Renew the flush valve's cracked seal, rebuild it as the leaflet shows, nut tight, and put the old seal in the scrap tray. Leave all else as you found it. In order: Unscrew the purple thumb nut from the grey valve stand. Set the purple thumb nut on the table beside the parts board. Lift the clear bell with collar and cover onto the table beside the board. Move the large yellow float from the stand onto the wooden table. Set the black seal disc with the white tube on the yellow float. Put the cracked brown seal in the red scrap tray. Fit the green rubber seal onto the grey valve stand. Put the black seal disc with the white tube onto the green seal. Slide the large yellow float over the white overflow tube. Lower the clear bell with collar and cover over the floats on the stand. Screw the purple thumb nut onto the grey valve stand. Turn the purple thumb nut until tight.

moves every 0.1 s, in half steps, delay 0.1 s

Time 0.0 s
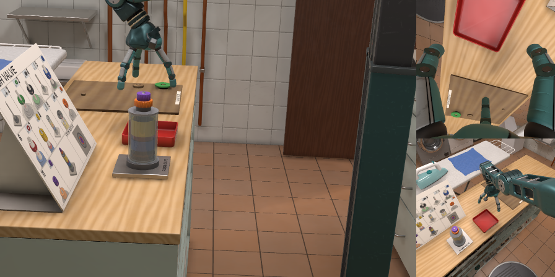C518 R465619722500600500401500517148t500416653i573542653m427542653e506537706

hold
R501500504500496500500t500506500i495497500m505497500
R500500510500490502500t500512500i490494500m510494500
R501500520502480502500t500511500i490494500m510494500
R502500528504470501500t500509500i491495500m509495500
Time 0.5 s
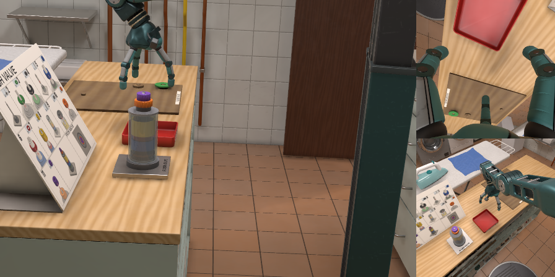C518 R465619723499600500401499512133t500425653i565537653m435537653e506537706

R501498533506466499500t500506500i491495500m509495500
R503498530506464499500t500505500i491495500m509495500
R501496524505462497500t500505500i491495500m509495500
R504496516505464495500t500507500i491495500m509495500
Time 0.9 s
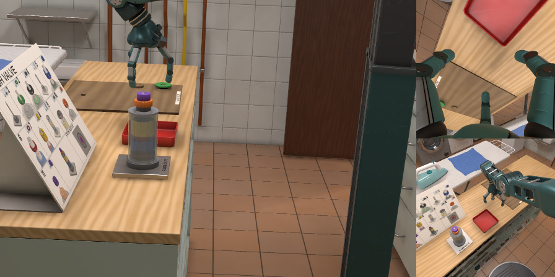C518 R465619730499600503401500487111t500434653i554531653m446531653e507538706

R500492510506464492500t500508500i490494500m510494500
R499490506508464492500t500508500i490494500m510494500
R496486499508464492500t500508500i490494500m510494500
R497486495508466490500t500508500i490494500m510494500
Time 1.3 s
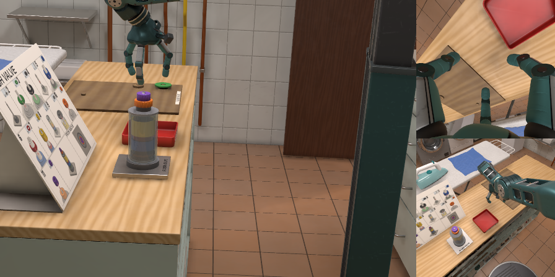C518 R465617732503600508408506462087t500443653i542525653m458525653e507540704

R493484489508466490500t500508500i489494500m511494500
R492482483508466490500t500510500i489494500m511494500
R491482477508466488500t500512500i495497500m505497500
R489480472509466488500t500512500i496498500m504498500
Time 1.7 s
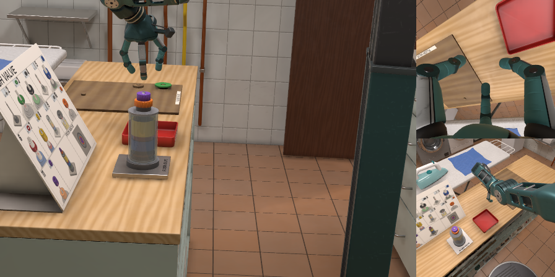C518 R464614730508599515421515441060t500455653i530517653m470517653e508543698

R486476464509466488500t500509499i498499499m502499499
R486474458509466488500t500512497i483490494m517490494
R485474452510466490500t500503500i499499500m501499500
R488474445510466490500t500507499i493496498m507496498
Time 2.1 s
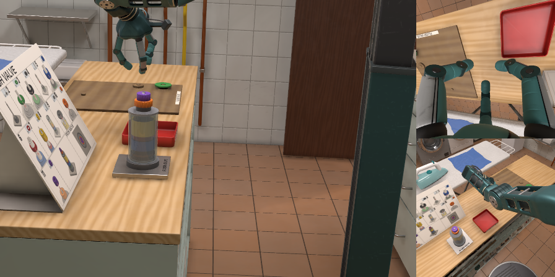C518 R461609722512596524440526425036t500469651i521512650m479512650e508545691

R488472437510466490500t500499501i507504502m493504502
R486470429508464490500
R488470421508464490500
R490470412508464492500
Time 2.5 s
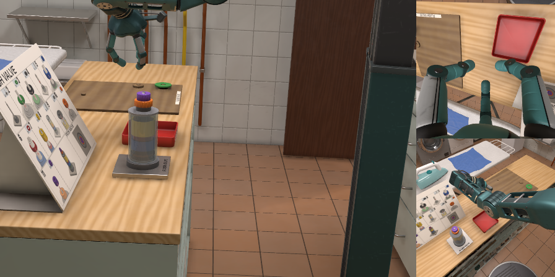C518 R459602709511594533463535414043t500469652i525515652m475515652e511547681

R493472405506464492500
R496474400505464493500
R501474395503466493500
R506476392501466496500
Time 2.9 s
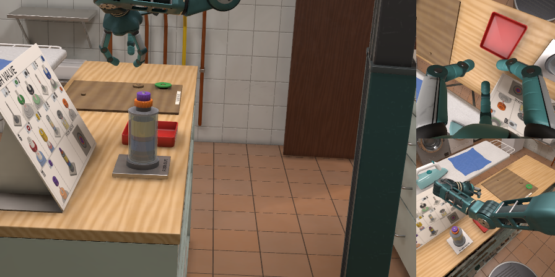C518 R457597689507592540488540409045t500469652i527515652m473515652e514549669

R511480393499466496500
R513482395497466495500
R517484396495468495500
R521486395495468495500
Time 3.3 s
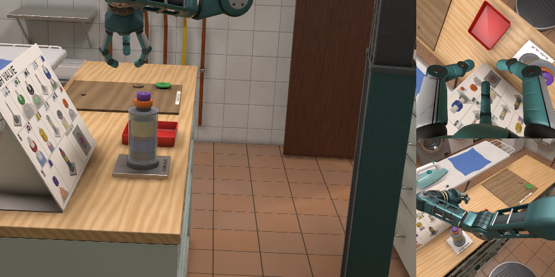C518 R459592667500592540512540409046t500469652i527515652m473515652e519550659

R526488396493468495500
R529488395491468496500
R534490398490468494500
R537492399490468494500
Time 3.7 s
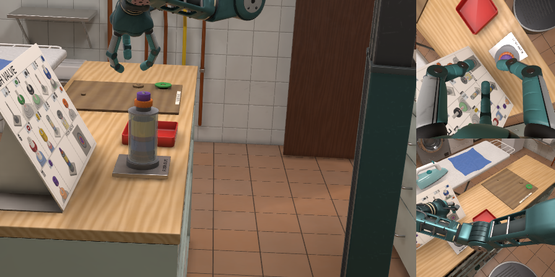C518 R465590645494594535534534412046t500469652i527515652m473515652e525551650

R539492401490468494500
R545494402488468494500
R548494405488468494500
R552494406488468492500
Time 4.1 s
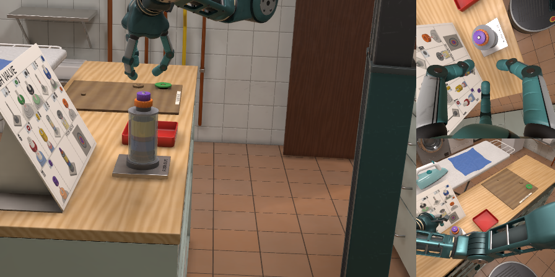C518 R473588624491596526555527421046t500469652i527515652m473515652e532551642

R555492408488468492500
R560492411488468492500
R562494414488468491500
R567494417488468491500
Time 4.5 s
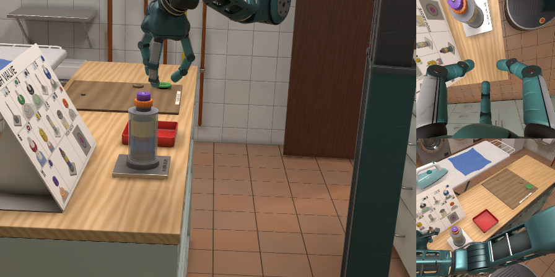C518 R485587604491598517573518434046t500469652i527515652m473515652e538551636

R570492419488468491500
R574492422488468491500
R575492425488468491500
R580492428490468490500
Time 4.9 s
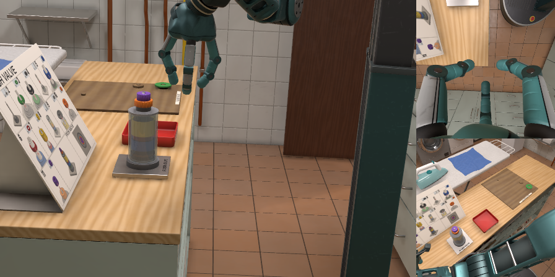C518 R500585587495600507587508452046t500469652i527515652m473515652e545550631

R569492443492472492500
R552492459492480494500
R532496476495488495500
R512498491
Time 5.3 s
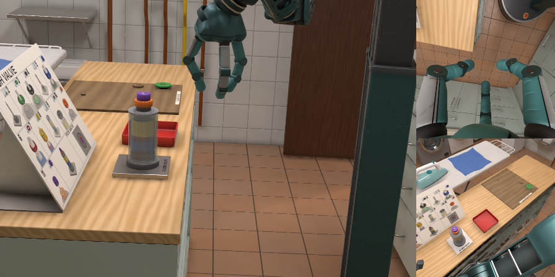C518 R514584576500600501595501468046t500469652i527515652m473515652e552550628

hold
hold
hold
B498500496
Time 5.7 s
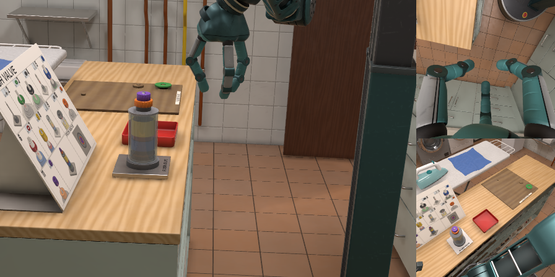C518 R514584575500600500595500469046t500469652i527515652m473515652e552550628

B494500485
B489500470
B483501455
R502498501 B478501443
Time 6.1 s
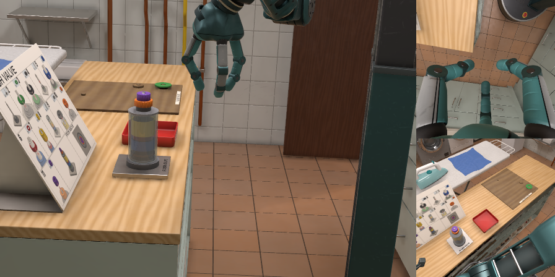C518 R511584579500600500593500464046t500469652i527515652m473515652e552550629

R501498502 B474502434
B472502427
B471502424
B471502425
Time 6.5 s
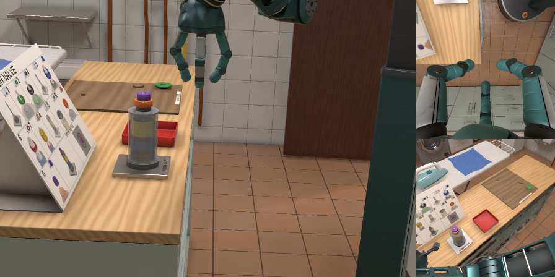C518 R503584595500600500584500446046t500469652i527515652m473515652e553550635

B472502428
B474502434
B478501444
B483501456
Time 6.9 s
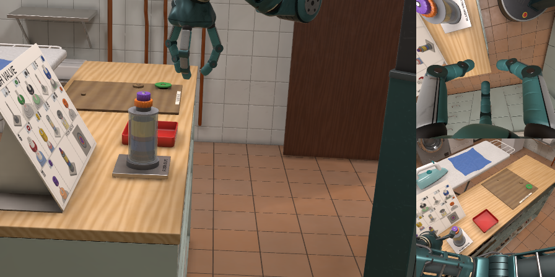C518 R499584611500600500572500430046t500469652i527515652m473515652e556550641

B488501470
R497502500 B494500484
R499502499
hold
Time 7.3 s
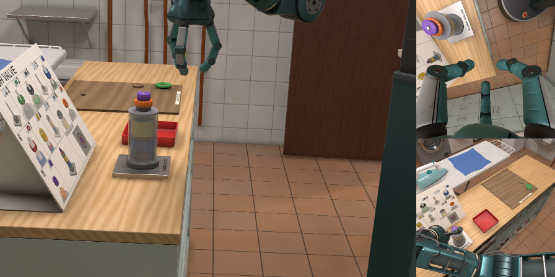C518 R498584617500600500566500425046t500469652i527515652m473515652e557550643

hold
hold
hold
B501500499
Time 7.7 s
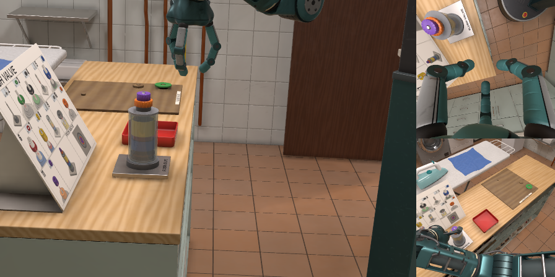C518 R498584617500600500566500425046t500469652i527515652m473515652e557550643

B509500492
B521500480
B534499466
R491502511 B546498453
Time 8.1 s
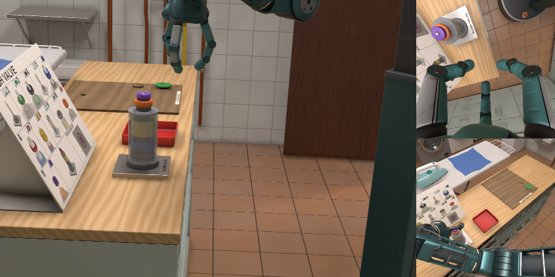C518 R493584624500600501564501423046t500469652i527515652m473515652e554550647

B556497445
B562497440
R498500506 B565496438
B566496436
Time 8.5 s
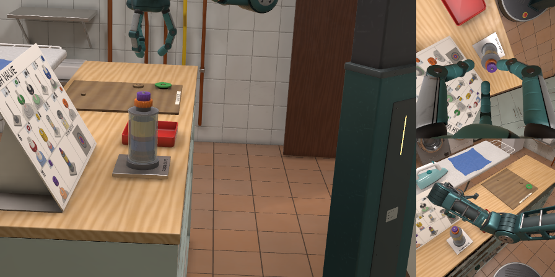C518 R470584663501600500550500414046t500469652i527515652m473515652e536550672

B563496439
B558497445
B550497453
R504498496 B540498463
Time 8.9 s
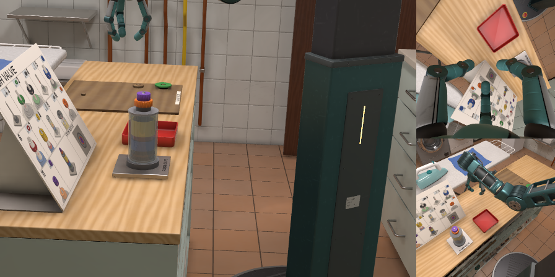C518 R453584707501600500535499406046t500469652i527515652m473515652e519550706

B528499475
B514499489
R505498489 B504499501
B499500515
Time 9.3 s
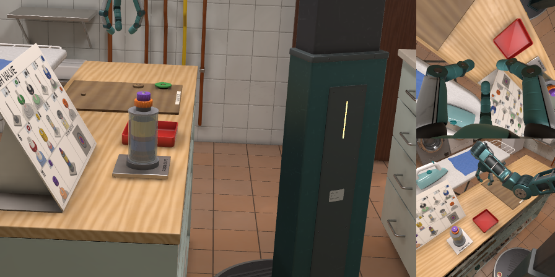C518 R449584725501600499529499404046t500469652i527515652m473515652e514550722

B500500528
R499500497 B501500541
B502500552
B502500563
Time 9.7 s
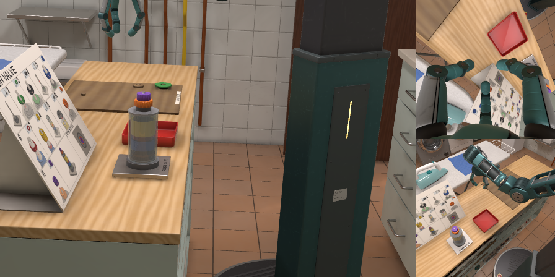C518 R449584711500600500537500407046t500469652i527515652m473515652e514550717

R501500498 B502500571
B502500576
B503500579
B503500579
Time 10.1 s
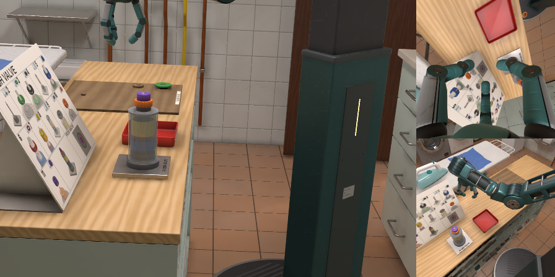C518 R453584685500600500556500417046t500469652i527515652m473515652e515550705

B503500578
B502500574
B502500568
B502500558
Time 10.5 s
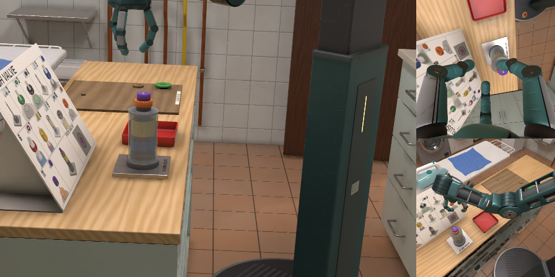C518 R463584659501600500572500431046t500469652i527515652m473515652e519550691

B502500547
R498500501 B501500535
R498500504 B501500522
hold
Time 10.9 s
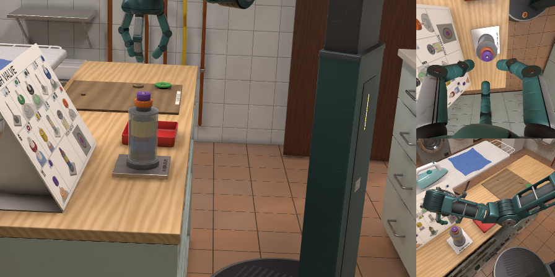C518 R471584645500600500581500441046t500469652i527515652m473515652e523550683

R498498504
hold
R500500500
hold
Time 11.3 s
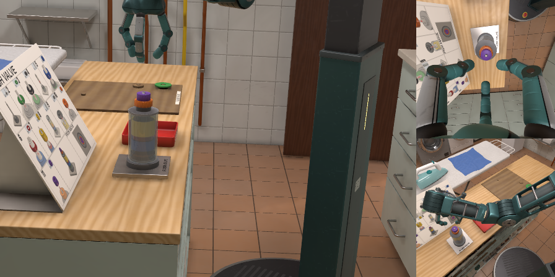C518 R471584645500600500581500441046t500469652i527515652m473515652e523550683

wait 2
R500506500
R500518500e500518500
R500530500e500534500
R500532500e499538498
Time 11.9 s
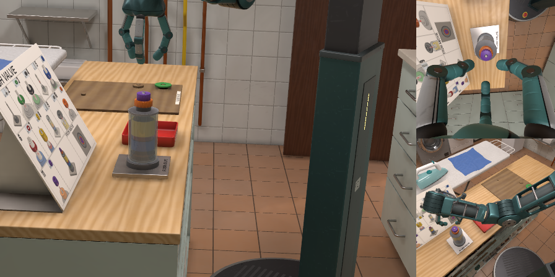C518 R471586645500600500581500441046t500469652i527515652m473515652e524551683

R498520501e500524500
hold
hold
hold
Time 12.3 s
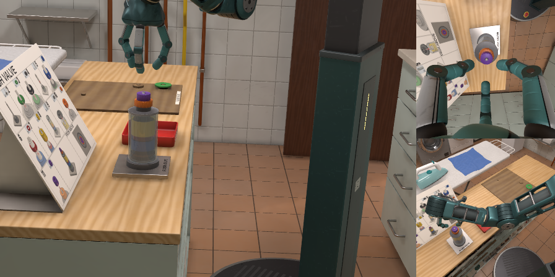C518 R471590645500600500581500441046t500469652i527515652m473515652e523556683

hold
hold
R502510499500506500500
R502520499500512500500
R501532497500522500500
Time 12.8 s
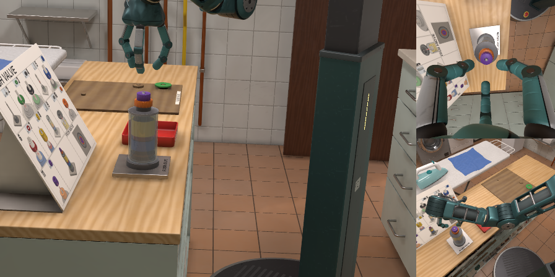C518 R471591645500600500580500440046t500469652i527515652m473515652e524556683

R502542496500530500500
R502552496500528500500
R502554499500520500500
R500548500500512500500
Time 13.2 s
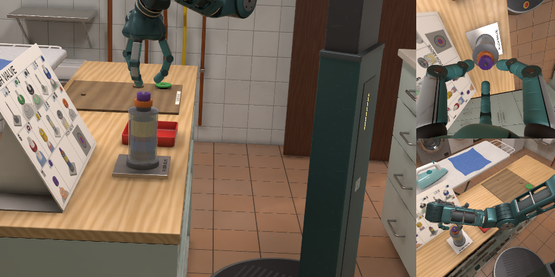C518 R472599644500600500568500427046t500469652i527515652m473515652e523555682

R500536500
R500518500
hold
R500500500
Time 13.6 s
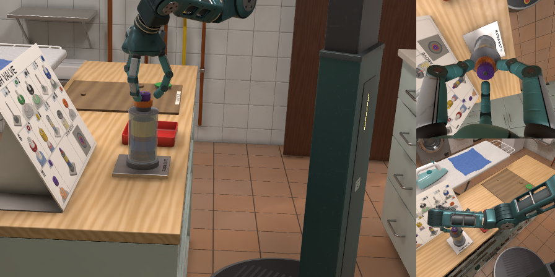C518 R472607644501600500564500423046t500469652i527515652m473515652e523555682

hold
Rt500502500i498499500m502499500
Rt500508500i493496500m507496500
Rt500511500i490494500m510494500
Rt500512500i490494500m510494500
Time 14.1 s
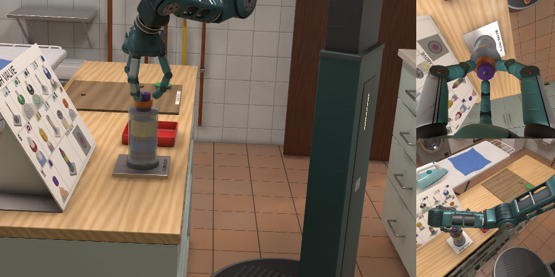C518 R472607644500600500564500423036t500474652i523513652m477513652e523555682

Rt500511500i490494500m510494500
Rt500505497i493496496m506496496
Rt500512492i483490489m516491489
Rt500520488i475485482m525486482
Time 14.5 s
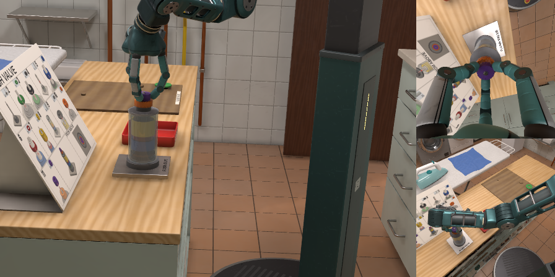C518 R472607644500600500564500423027t500478653i519511653m481511653e523555682

R500500500500494500500
R500498500498460501500t500519490m523487485
R500498500498424501500
R500498500498404501500
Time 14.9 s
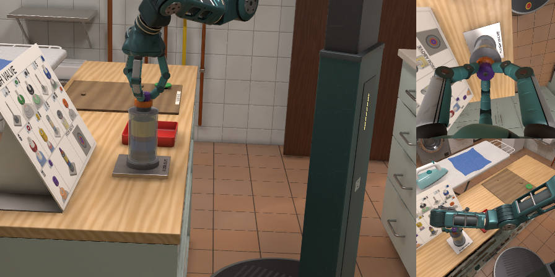C518 R472607644501600500577500436025t500479652i518510652m482510651e524557684

R500498500500400500500
R500498500500400500500
R500498500498400501500
R500498500498400501500
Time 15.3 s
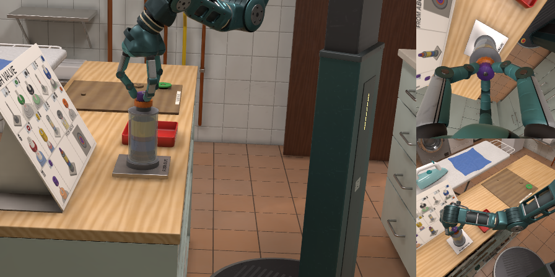C518 R472607644501600501600499503025t500479651i518510652m482510651e529565692

R500498500498408501500
R500498500498440501500
hold
hold
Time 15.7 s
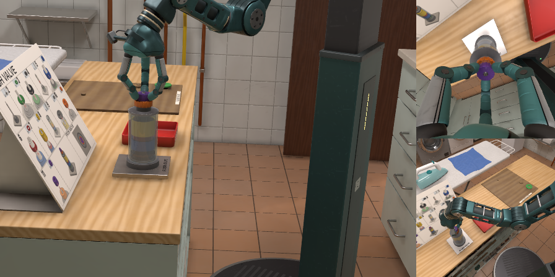C518 R472607644500600500585500553025t500479651i518510652m482510651e531569699

R500498500500500500500
hold
Rt500514493i482489489m518490490
R503498501500502500500t500505498i493496497m506496497
R504498502500504500500t500499500i501500500m499500500
R507498503500506500500t500499500
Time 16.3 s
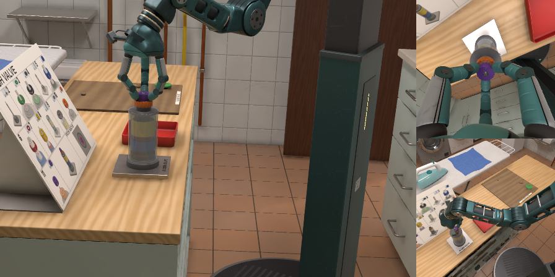C518 R472607644500600500585500553026t500479652i518511652m482510652e531569699

R510500506500508500500t500499500i501501500m499501500
R514500508500512500500t500499500i502501500m498501500
R520500509500516500500t500496499i505503500m495503500
R522502510502518499500t500491498i510506500m490506500
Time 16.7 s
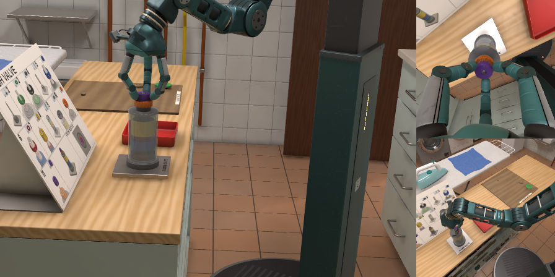C518 R473607645500600499588501548032t500473653i520512652m480511652e532570699

R525502511502520499500t500486498i514508500m486508501
R527500510502520499500t500483498i516509500m483510501
R526500508502520499500t500480498i516509500m483510500
R524500505502520499500t500478498i516509500m483510500
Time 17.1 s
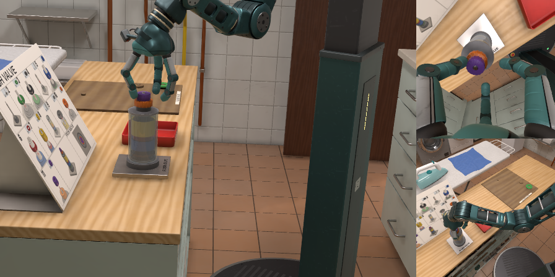C518 R478607646499600500594501535067t500453652i534520652m466519653e535571700

R520500502500520500500t500477497i516509500m484509500
R520500498500518500500t500488501i516509500m485509500
R520500495500516500500t500499502
R520500486500512500500
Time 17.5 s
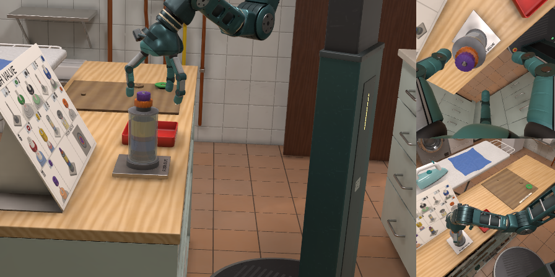C518 R482607646500600500598500522115t500427650i553531653m446531653e537572700

R520500479500508500500
R522500478t500504501
R526500485t500505501
R529500494t500506502
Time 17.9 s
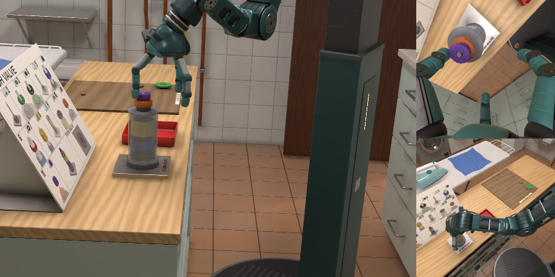C518 R486607643499600500599501516122t500427651i559534653m441534653e539571698

R533500504t500506501
R530500515t500507501
R523500523t500507501
R514500531t500505501
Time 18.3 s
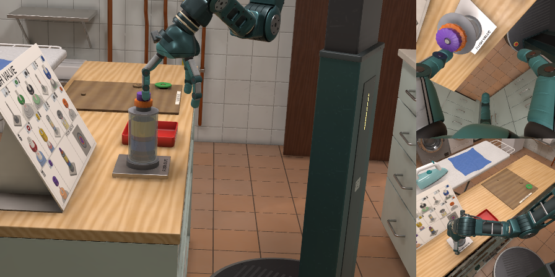C518 R492607642499600499599501516120t500432653i559534653m441534653e542572699

R506502534
R496502533t500498500
R490500529t500497499
R481500523t500495499
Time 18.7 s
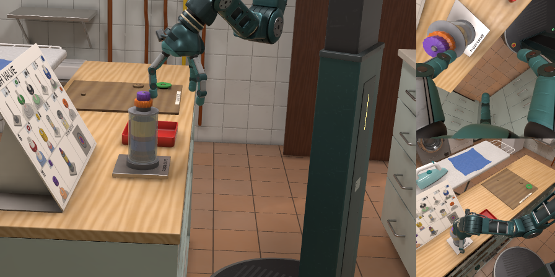C518 R493607648499600500599501516117t500436653i559534653m441534653e544574703

R474500515t500495499
R471500506t500493499
R467500496
R470498485t500492499
